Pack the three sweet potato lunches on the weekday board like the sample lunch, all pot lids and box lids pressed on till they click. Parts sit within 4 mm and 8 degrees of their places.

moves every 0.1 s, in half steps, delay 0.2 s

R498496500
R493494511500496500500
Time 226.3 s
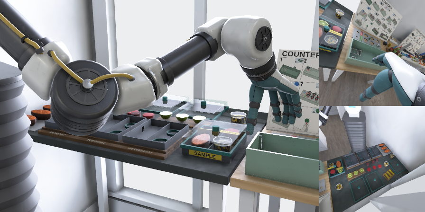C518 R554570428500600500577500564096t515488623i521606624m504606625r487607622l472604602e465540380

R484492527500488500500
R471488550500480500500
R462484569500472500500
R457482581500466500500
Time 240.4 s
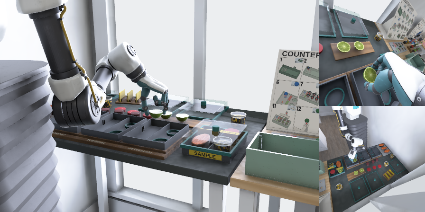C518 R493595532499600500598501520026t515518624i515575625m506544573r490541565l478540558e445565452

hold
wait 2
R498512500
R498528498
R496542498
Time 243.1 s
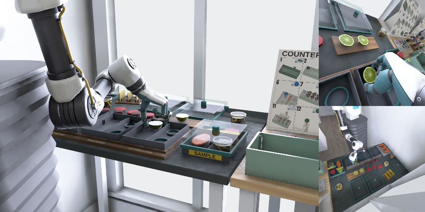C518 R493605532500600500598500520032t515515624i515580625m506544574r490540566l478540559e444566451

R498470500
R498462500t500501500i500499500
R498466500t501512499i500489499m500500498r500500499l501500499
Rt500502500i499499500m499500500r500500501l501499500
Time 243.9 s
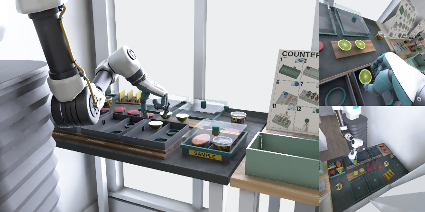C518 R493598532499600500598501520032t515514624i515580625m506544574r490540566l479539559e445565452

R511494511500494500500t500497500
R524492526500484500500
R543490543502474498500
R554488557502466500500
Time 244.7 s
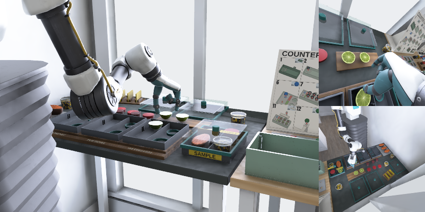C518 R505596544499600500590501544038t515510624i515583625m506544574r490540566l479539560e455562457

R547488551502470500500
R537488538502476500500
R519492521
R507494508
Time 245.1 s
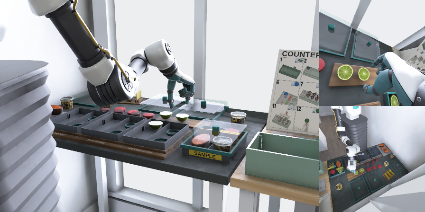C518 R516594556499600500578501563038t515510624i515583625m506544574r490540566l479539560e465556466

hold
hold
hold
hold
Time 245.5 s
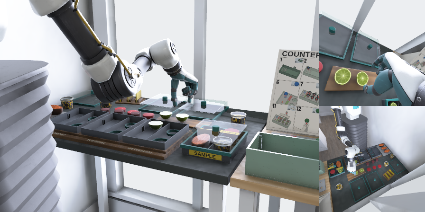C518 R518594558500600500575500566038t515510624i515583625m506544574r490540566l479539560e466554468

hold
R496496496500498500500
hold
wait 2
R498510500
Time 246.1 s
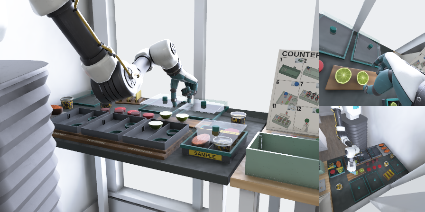C518 R518594557500600500575500567038t515510624i515583625m506544574r490540566l479539560e466554468

R498524500
R498540498
R498542498
R498542498
R498534500
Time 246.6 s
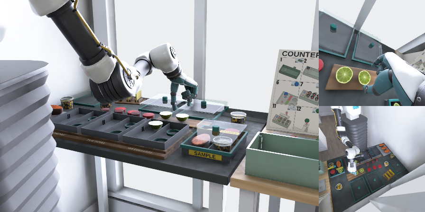C518 R518598558499600500575500567038t515510624i515583625m506544574r490540566l479539560e465554468

R498526500
R498518498
R498508498
hold
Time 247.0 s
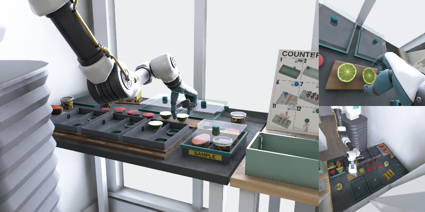C518 R518606558500600500574500567038t515510624i515583625m506544574r490540566l479539560e464555469

hold
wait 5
Rt500506500i500495500
hold
Ri500495500
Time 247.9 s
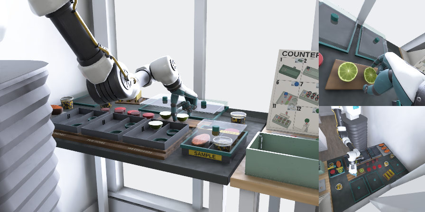C518 R518608558500600500575500567038t515510624i515583625m506544574r490540566l479539560e463555469

Rt500499500i500499500
Rt501504500i501495500m500500499r500500499l500500499
Rt500503500i500498500m500499500l500499500
Rt500504500i500496500m500500499l500500499
Rt500506499i500494499m500500497r500500498l500500498
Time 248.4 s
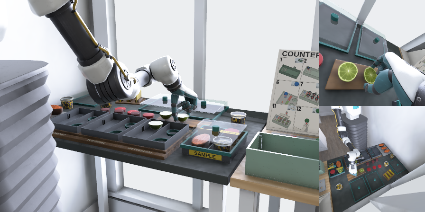C518 R518608558500600500575500567030t515515624i515577625m506544574r490540566l479539560e463555469

R500490498500498500500m500500497r500500497l501500497
R500480498500492500500m500500497r500500497l501500497
R496464498500484500500t500503500m500500497r500500497
R492450499500476500500t500502500i500498500r500501498l500501499
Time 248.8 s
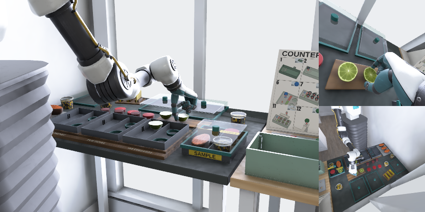C518 R518607557500600500574500567024t515519624i515573625m506543571r490540564l479539557e464555469

R476444496500470500500t500501500m500500499
R451450493500462500500m500500501r499501501l500500501
R429464491500458500500m500500502
R419474491500458500500t500501500i500498500m500500502r500500502
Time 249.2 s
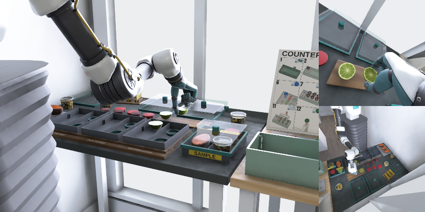C518 R517601558500600500566500575025t515519624i515574625m506543569r491540561l479540555e467555465

R415486492500458500500m500500502l500500501
R413492492500458500500
R413496492500456500500r500500501l500500501
R413496492500456502500i500499500m500500501
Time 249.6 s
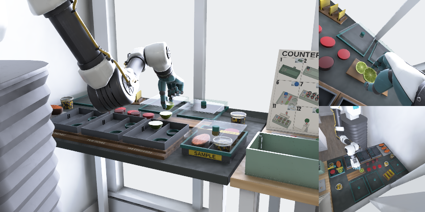C518 R502595556500600500541500591026t515518624i515574625m506543571r490541563l479539557e465557459

R415498492500458502500
R415498492500458500500
R415496492500458500500
R415496492500458500500
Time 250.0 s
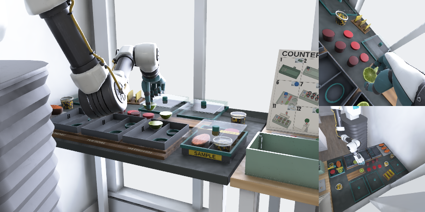C518 R486595554500600500513500599026t515518624i515574625m506543572r490540564l478539558e460561456

R415496492500458502500r500500501l501500501
R415498492500458500500
R425498491498462500500
R435496492498468500500
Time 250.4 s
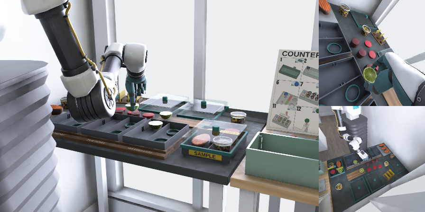C518 R470595553500600501485499599026t515518624i515574625m506543572r490540564l479539558e453563455

R456496495500478502500
hold
hold
Rm500500501
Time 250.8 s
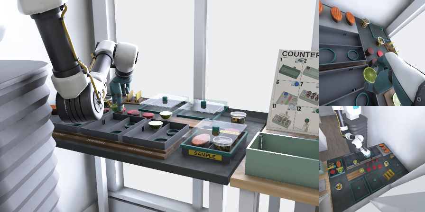C518 R458594552500600500464500593026t515518624i515574625m506543572r490541565l479539559e446564456

hold
hold
hold
R496514498
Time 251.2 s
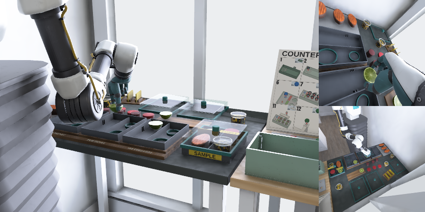C518 R457595551500600501463499593026t515518624i515574625m506543572r490541565l479539559e446564456

R496530498
R496542496
R498538498
R498532498
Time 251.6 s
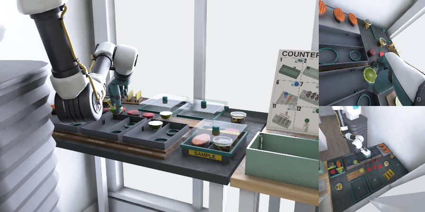C518 R457596552500600501463499593026t515518624i515574625m506543573r490541565l479539559e446564456

R498524500
hold
hold
hold
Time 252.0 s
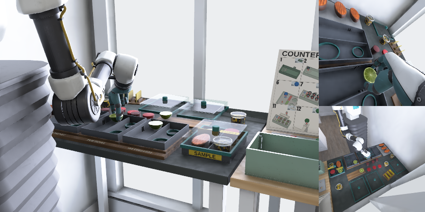C518 R457604551499600500463499593026t515518624i515574625m506543573r490541565l479539559e445565455

R498498498t500501500
Rt500499500i501500500
Rt500497500i500504500m500500501r500500501l500500501
Rt500495500i500506500
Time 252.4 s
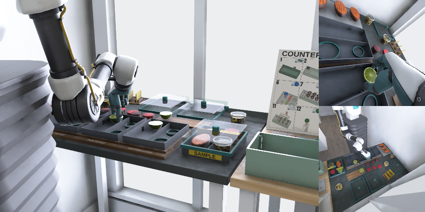C518 R457605551499600500463499593026t515518624i515574625m506543573r490541565l479539559e445565455

hold
hold
hold
Rt500498500
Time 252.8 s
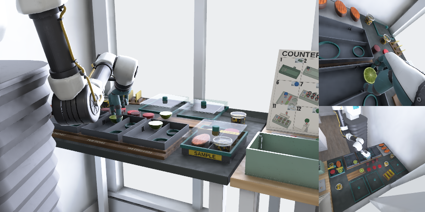C518 R457605551499600501463499593032t515515624i515580625m506543574r490541566l479539559e445565454

Rt500497500
R498492500
R498488500
R498480498
R498474498t500499500
R498464498t500501500
R498462500
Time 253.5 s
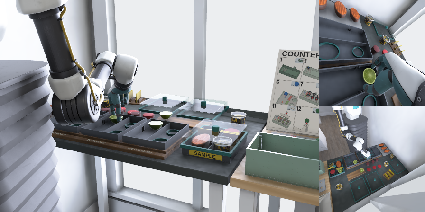C518 R457604551499600500463499593035t515512624i515580625m506543574r490541566l479539559e445565455

R498472500
hold
hold
hold
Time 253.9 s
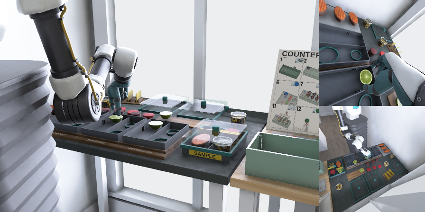C518 R457598551500600501463499593034t515513624i515580625m506543574r490541566l479539559e445565455

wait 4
R516496505500504500500t500497500i500503500
R535494512500508500500
R559492518500512500500
R574492523500516500500
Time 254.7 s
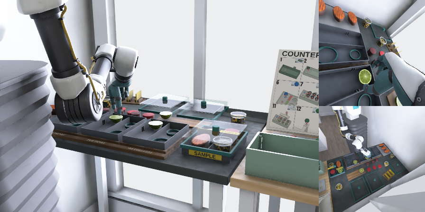C518 R459598552500600500465499594036t515511624i515582625m506543574r490541566l479539559e446564455

R590490530500520500500
R602488533500524498500
R611486535500524498500
R608486533500524498500
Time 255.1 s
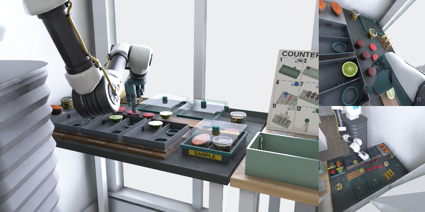C518 R474597557499600500475500597038t515510624i515583625m506543574r490541566l479539559e456561459

R598488530500522500500
R584488526502520500500
R567490520502516500500
R547492515500512498500
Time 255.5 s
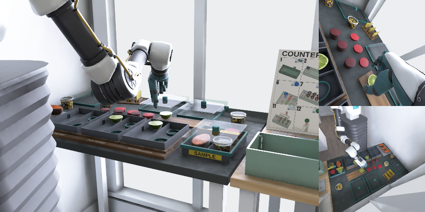C518 R494595563499600500490500600038t515510624i515583625m506543574r490541566l479539559e467554466

R524494506500506498500
R508494501
hold
R498496498
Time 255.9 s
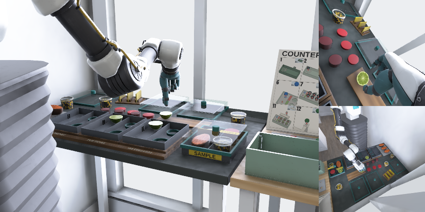C518 R503594566499600500497500600038t515510624i515583625m506543574r490541566l479539559e471550470

hold
R498504498
R498516498
R498532498
R496540498
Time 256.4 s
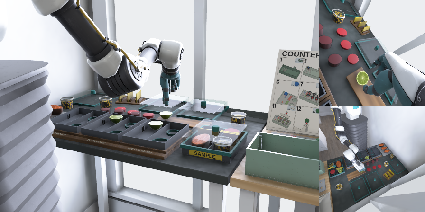C518 R503595566500600500497500600038t515510624i515583625m506543574r490541566l479539559e471550470

R496542496
R498538496
R498530498
R498522498
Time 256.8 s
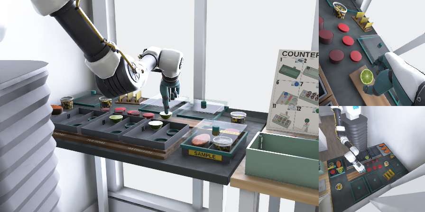C518 R503603566500600500497500600038t515510624i515583625m506543574r490541566l479539559e469551471

R498512500
R498504498
hold
hold
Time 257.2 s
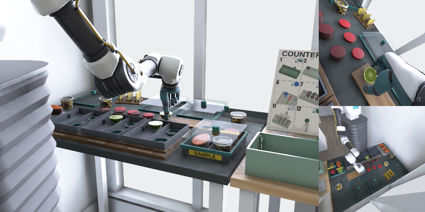C518 R503608566500600500497500600038t515510624i515583625m506543574r490541566l479539559e468551472

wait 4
Rt500506500i500495500
hold
Ri500495500
Rt500504500i500496500
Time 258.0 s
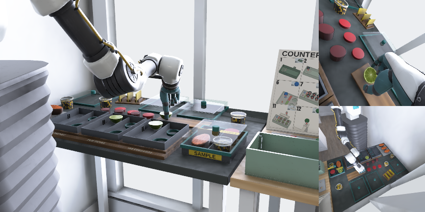C518 R503608566500600500497500600034t515513624i515581625m506543574r490541566l479539559e468551472

Rt501503500i501496500r500500499l500500499
Ri500499500r500499500l500499500
Rt500503500i500495500
Rt500505499i500493499m500500497r500500497l500500498
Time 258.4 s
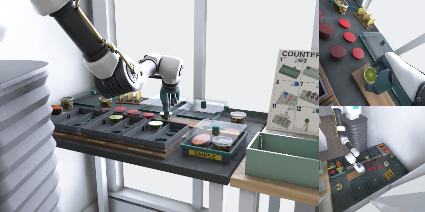C518 R503608566500600500497500600028t515517624i515576626m506543574r490540565l479539559e468551472

R498490498500502500500t500506499l501500497
R498480498500504500500m500500497r500500497
R498466496500506500500t500503500i500497500m500500497r500501498l500501498
R498452494500510500500t500502500i500498500m500501498
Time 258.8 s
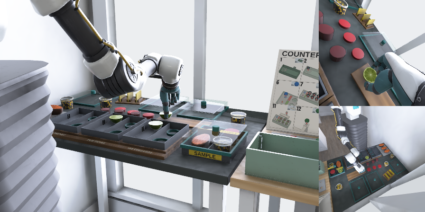C518 R503607566500600500498500600024t515519624i515573625m506543571r490540563l479539557e468551472

R493448478500514500500m500501500r499501500l500501500
R483450455500518500500t500502500m500500502
R473462428500520500500r500500502l500500501
R468472406500524500500t500502500m500500502
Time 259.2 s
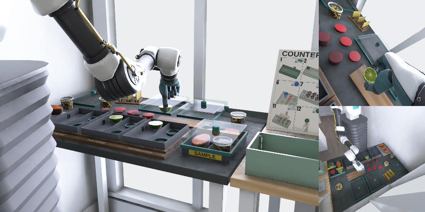C518 R502599563500600500505500600025t515519624i515573625m506544569r490541562l479540556e469552468

R465486394500526500500t500502500l500499501
R462494388500528500500i500498500
R462498388498528500500t500502500m500500501r500500501l501500501
R460498386498528502500
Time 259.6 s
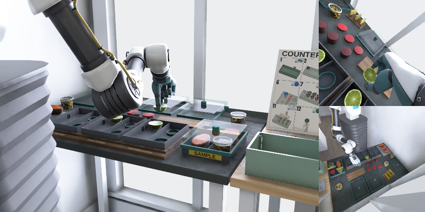C518 R496595546500600501521499598026t515518624i515573625m506544571r490541563l478539557e470557449

R463498394498526502500
R465498400500524500500
R472498418500520500500
R478498433498516500500
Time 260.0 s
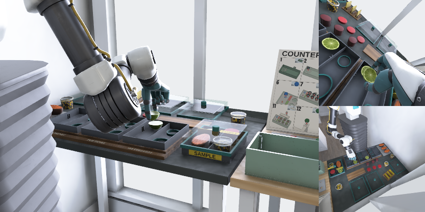C518 R489595525500600500539500592026t515518625i515574626m506543572r490541564l479539558e470557425

R485500457498510500500
R491500481l500500501
Rm500500501
R498498502
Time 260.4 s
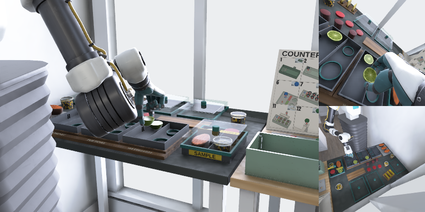C518 R486595513500600501547499588026t515518625i515574626m506543572r490541564l479540558e469553411

hold
B500500501
B500499506
B500497515
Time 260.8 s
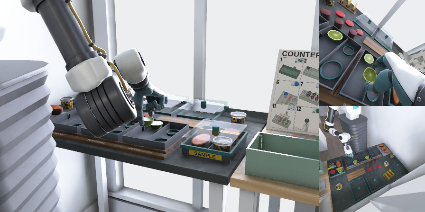C518 R486595512500600500547500588026t515518625i515574626m506543573r490541564l479539559e469553411

B500494526
B500492537
B501490547
B501488556
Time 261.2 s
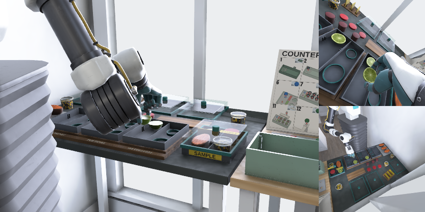C518 R484594516500600500544500590026t515518625i515574626m506543573r490541564l479539559e471553414

B501486565
B501484572
B502483578
B502482581
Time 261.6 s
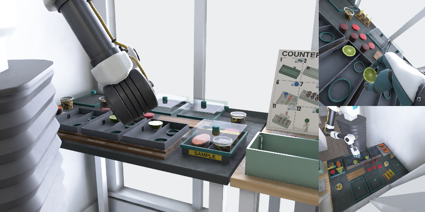C518 R475595532500600500527500596026t515518625i515574626m506543573r490541564l479539559e479553427

B502482583
B501482584
B501482583
B501483581
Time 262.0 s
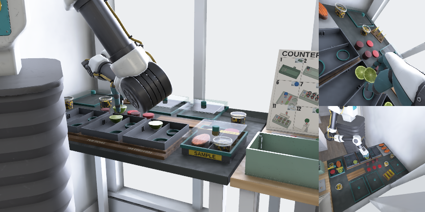C518 R459595550500600500504500600026t515518625i515574626m506543573r490541564l479539559e487553449

B502484576
B502485570
B501486564
B501488557
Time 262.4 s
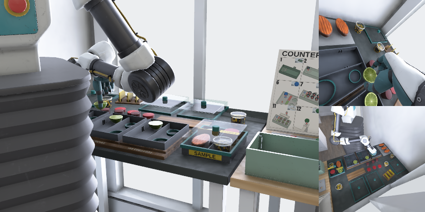C518 R439595564500600500481500598026t515518625i515574626m506543573r490541564l479539559e490553472

B501490547
B500492537
B500494526
B500496515
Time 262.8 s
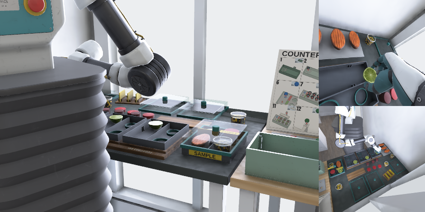C518 R425595570500600500466500594026t515518625i515574626m506543573r490541564l479539559e489553488

hold
hold
hold
hold
